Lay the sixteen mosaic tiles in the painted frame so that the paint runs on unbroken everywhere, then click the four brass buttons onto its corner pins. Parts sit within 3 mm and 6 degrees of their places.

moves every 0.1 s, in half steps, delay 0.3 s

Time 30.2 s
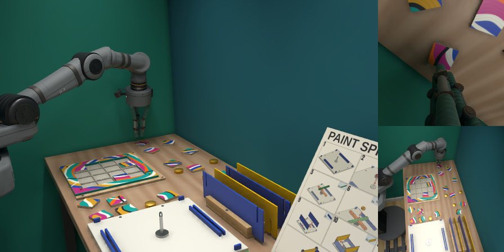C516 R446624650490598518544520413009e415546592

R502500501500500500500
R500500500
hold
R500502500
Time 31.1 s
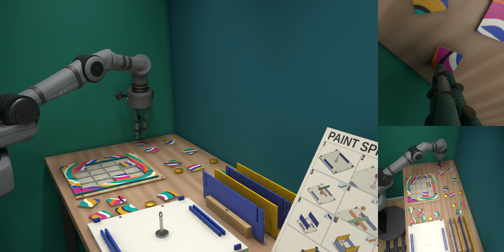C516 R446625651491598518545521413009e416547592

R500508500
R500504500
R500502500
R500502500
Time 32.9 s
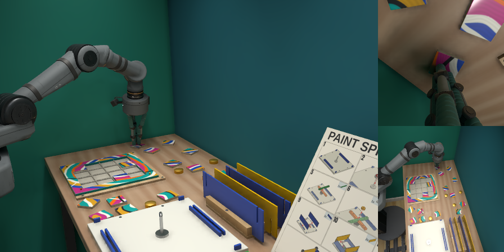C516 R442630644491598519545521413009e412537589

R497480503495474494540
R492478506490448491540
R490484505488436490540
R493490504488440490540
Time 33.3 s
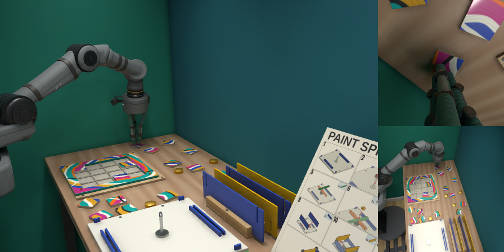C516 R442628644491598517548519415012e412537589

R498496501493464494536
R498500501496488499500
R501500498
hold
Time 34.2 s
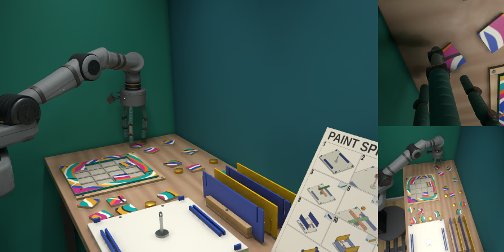C516 R440624645493600504582508443068e412546594

R502522501
R502516501
R500510500
R500506500
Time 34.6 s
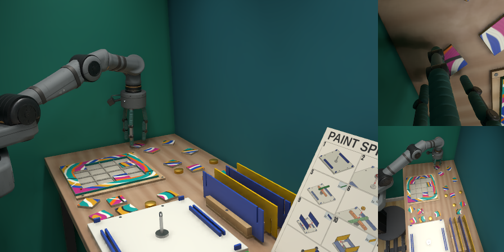C516 R441628645493600505582509443068e412546594

hold
hold
hold
R500500500500500500487
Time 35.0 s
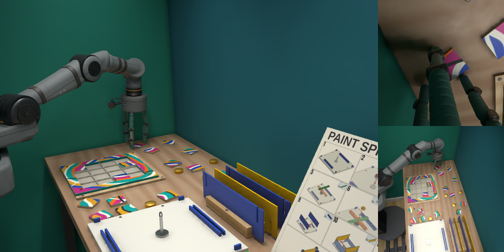C516 R441630645493600505581509443068e412547594

hold
hold
hold
hold
hold
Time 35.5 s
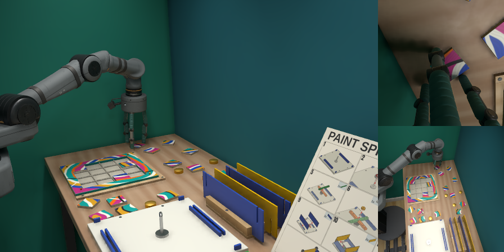C516 R441630645493600505581509443058e412547594

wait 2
R500492500
R500484500
R500478494500506500500
R503474484498514499500
R507466462500530500500
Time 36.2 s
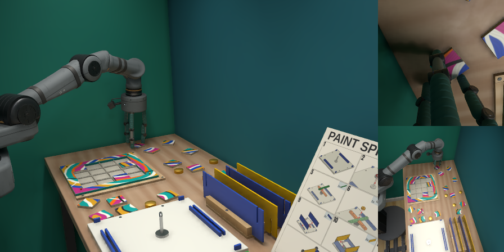C516 R441630645493600505581509443057e412546594

R512460439500548500500e483416458
R519460414500564500500
R520468404500574500500
R523482394500580500500
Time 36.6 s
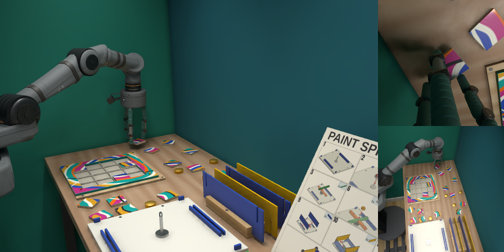C516 R442623640494600506571509430057e410533588

R524492390498582501500
R522498390498580501500
R522502390498580501500
R523506388498580501500
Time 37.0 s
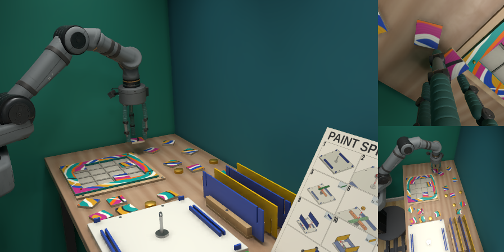C516 R447617618499599510521510403057e406518574

R525508387498580501500
R524512384498580501500
R522516385498578499500
R518518397498570499500
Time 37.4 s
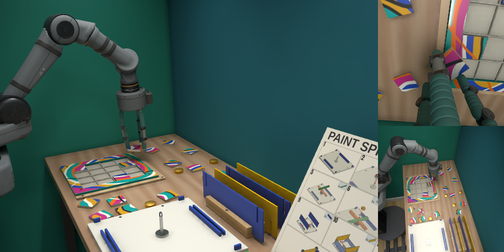C516 R452617594505599509461510408057e405512562

R515518415498558501500
R510520445498536501500
R504520472498518501500
R501512490498508499500
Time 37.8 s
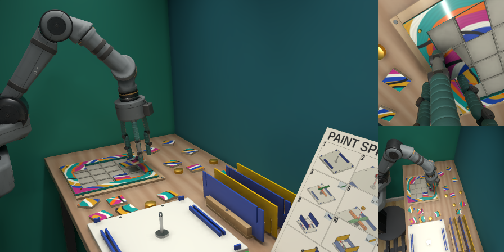C516 R455620573509599506422511439057e405510554

hold
hold
R500506500
R500512500499498502500
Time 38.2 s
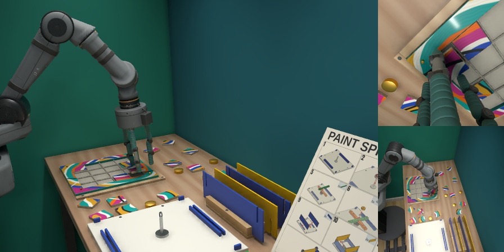C516 R457624565509600504411510455057e407511552

R500514500
R502510501
R500506500
R500504500
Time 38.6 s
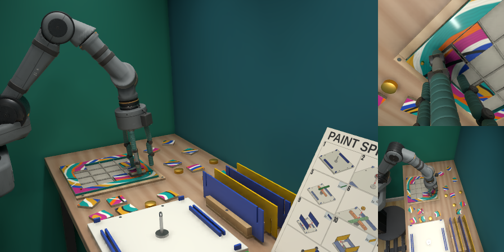C516 R457626564508600504412509454057e409512552

R500504500
R500502500500500500511
hold
hold
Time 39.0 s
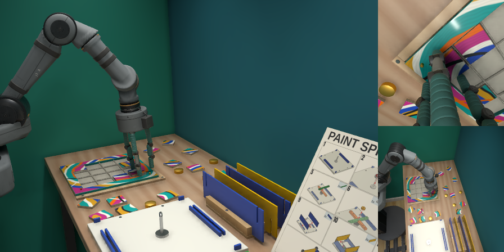C516 R457627564508600504412509454057e409512552

hold
hold
hold
R500494500
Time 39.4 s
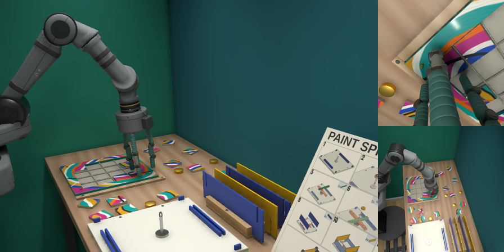C516 R457627564508600504412509454068e409512552

R502486501
R507478498
R518474495
R542468485501500498500
R567466478501502498500
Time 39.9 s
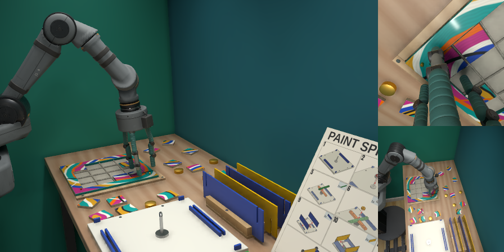C516 R457626565508600504412509454068e409512552

R592474471503502497500
R606486467503502497500
R613494465504502495500
R613498465502502494500
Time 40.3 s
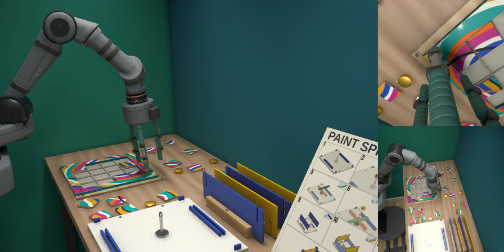C516 R466619562510599504411510455068e411511549

R613502465502504494500
R613506465504504495500
R613512463504502493500
R611516464504502493500
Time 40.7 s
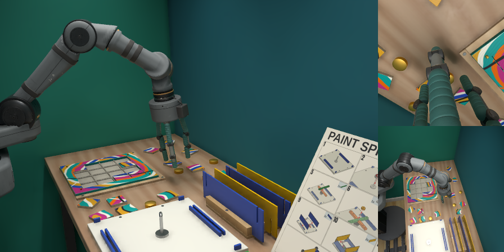C516 R490617554512599505411513456068e428519543

R599518469504502495500
R582520476504502495500
R555522485
R529522494
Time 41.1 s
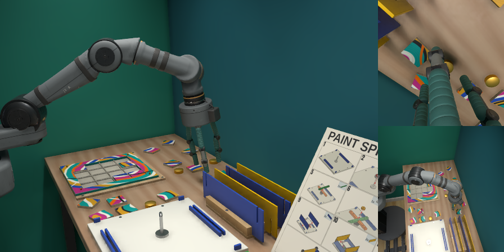C516 R516619545515599506410516459068e450538533

R513512500501500496500
hold
hold
hold
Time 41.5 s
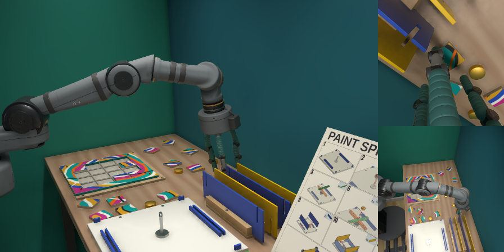C516 R526624542516598507410518460068e456548529

hold
hold
R498512499
R499522498498502499500
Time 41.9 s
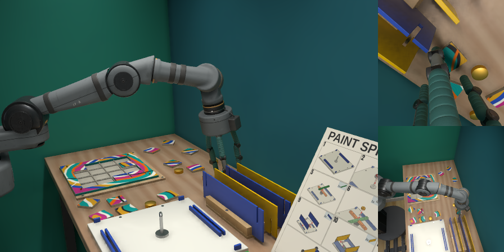C516 R527624542517598508410519460068e455547529

R501524498
R500520500500502500500
R501514498
R500508500
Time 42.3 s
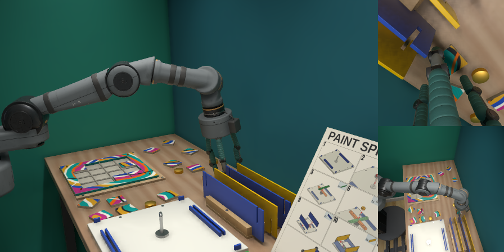C516 R526627541518598507410519460068e455548530

R500504500
hold
hold
R500500500500500500487
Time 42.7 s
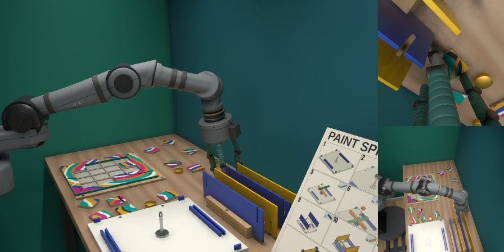C516 R526630541517598507410519461068e455549530

hold
hold
hold
hold
hold
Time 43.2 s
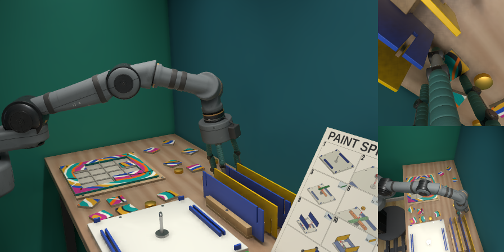C516 R526630541518598507410519461060e455549530

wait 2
R500492500
R499486502500498500500
R497478503500494500500
R489474507500488500500
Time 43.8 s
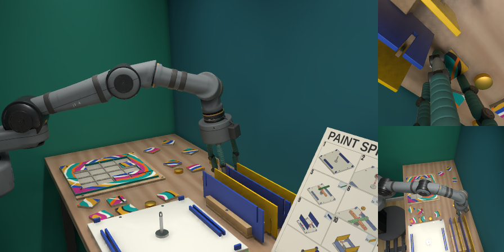C516 R526630541517598507410519461057e455549530

R475466515500470500500
R459460525500448500500
R442468533500430500500
R433482536500420500500
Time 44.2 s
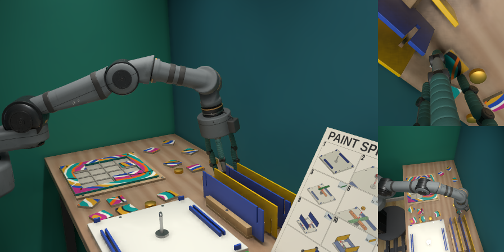C516 R524624543517598509415519450057e453543530

R428490537499416502500
R427492537499416502500
R425492534499414502500
R426492532499414502500
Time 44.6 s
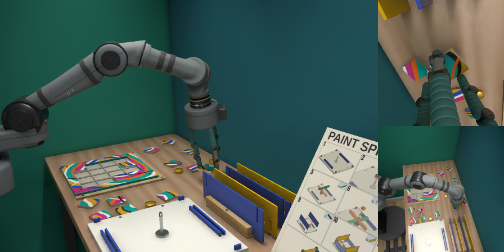C516 R510619551510598517457519412057e446531531

R426494532499414502500
R426496530499414502500
R427498526499414502500
R428498525499414502500e480488525
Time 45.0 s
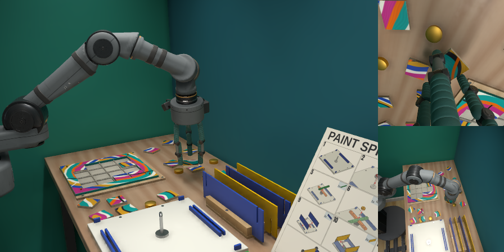C516 R494617558498598518519519404057e441524534

R430498525499416502500e477488529
R430498525499416502500e477488529
R431500521499414502500
R434502520499414502500
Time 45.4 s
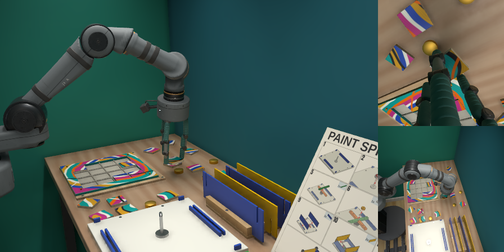C516 R478616564487598513573518435057e436520539

R437502521499414502500
R439502522499416502500
R439504522499416502500
R442504520500414500500
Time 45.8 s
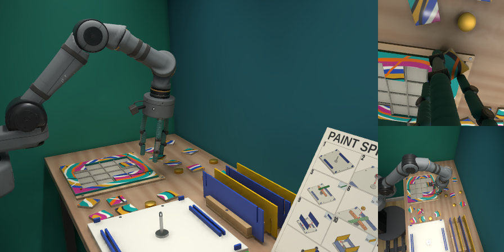C516 R464617569481598502598519493057e430517545

R444506521500414500500
R443506523499416502500
R445506525499416502500
R448508526500416500500
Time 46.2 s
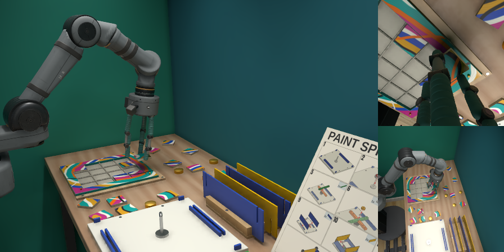C516 R451618574484598490582519554057e422514552

R448508526500416500500
R450508529500416500500
R450510529500416500500
R451510531500418500500
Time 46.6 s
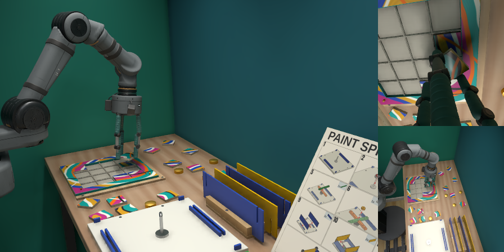C516 R439619579493598482532519593057e413511558

R456510529500428500500
R463510525500442500500
R476510516499462502500
R489510509499480502500
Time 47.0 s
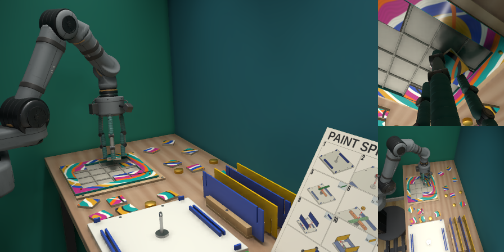C516 R429622586505598481472520594057e403509562

R497508503
hold
hold
R500498500
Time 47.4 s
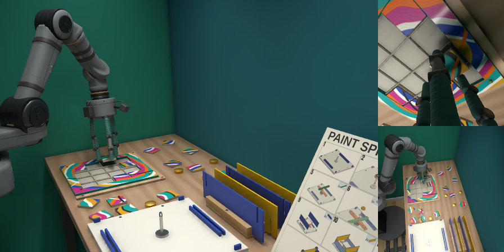C516 R426624589508598482454520587057e400509565

R500500500
R500506500
R500514500
R502514501
R502512501501500498500
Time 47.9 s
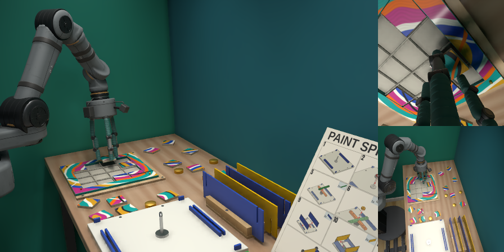C516 R426624588508598482455520587057e401510565

R500508500
R498506501
hold
R500502500500500500511
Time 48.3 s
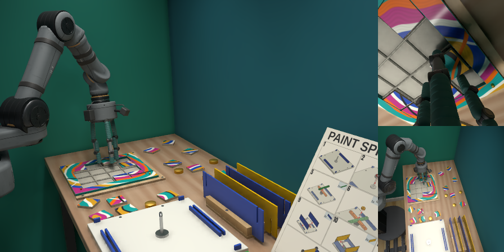C516 R426627589509598482455520587057e401511566

hold
hold
hold
hold
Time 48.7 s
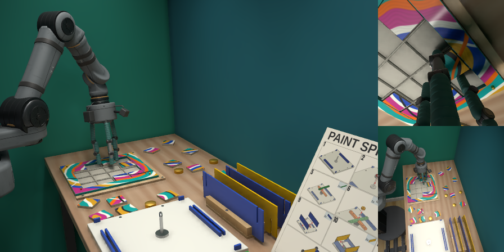C516 R426627589509598482455520587061e401511567

hold
R500492500
R502486501
R507480498500504500500
R516474496502512501500
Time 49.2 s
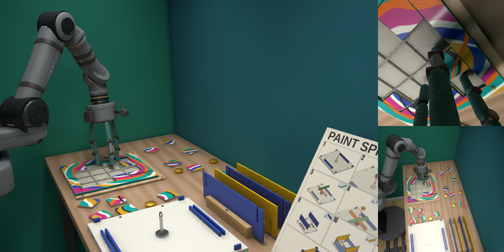C516 R426627589509598482455520587068e401511566

R539468495504526499500
R562466494507542498500
R584478490509556498500
R599492490509566498500
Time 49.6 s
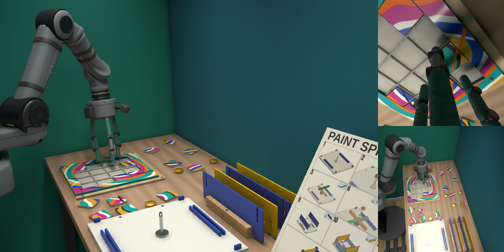C516 R428622588508598483461519590068e402509562

R605500491509570498500
R604504493506570500500
R604510495506570500500
R601514497506568500500
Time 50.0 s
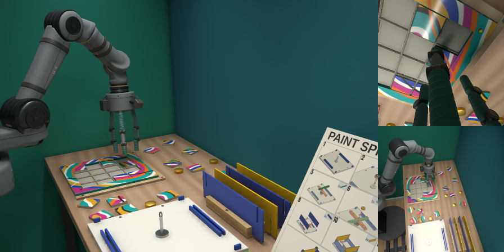C516 R445618586503599486498514599068e411511559

R590516498504560499500
R575518499502548499500
R549520502502530499500
R527520502502516499500
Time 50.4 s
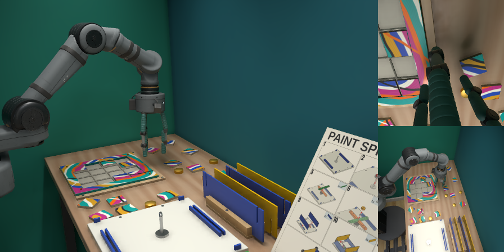C516 R470620585495599491554510584068e431525559

R510512501
hold
hold
hold
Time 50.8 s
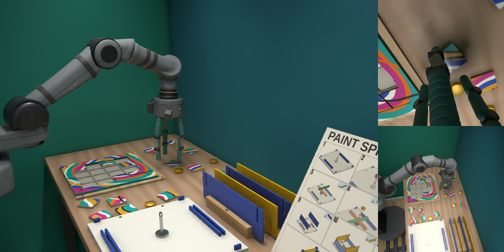C516 R479625584493600493570510571068e437532559

hold
R499510502
R499520504
R501522504498500499500
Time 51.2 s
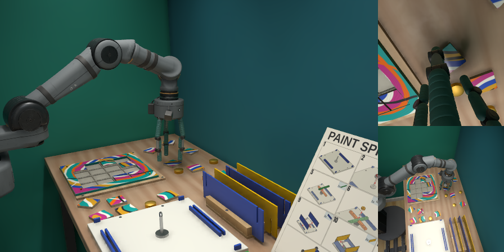C516 R479625584494600494570509571068e437532559

R499518502
R500514500
R501508498
hold
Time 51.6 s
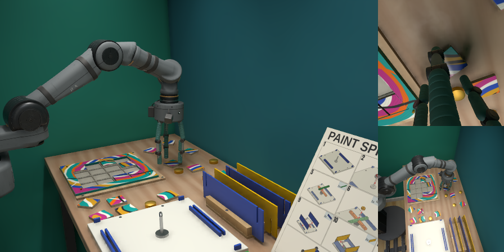C516 R479628585494600493570509571068e437534560

R500500500
hold
R500500500500498500487
hold
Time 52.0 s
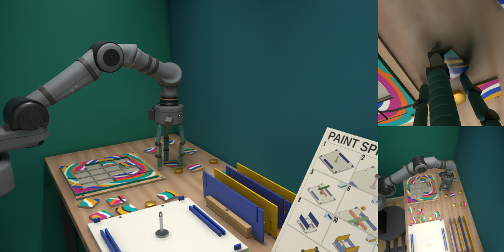C516 R479630585494600493570509571068e438534560

R500500500500500500500
hold
hold
hold
hold
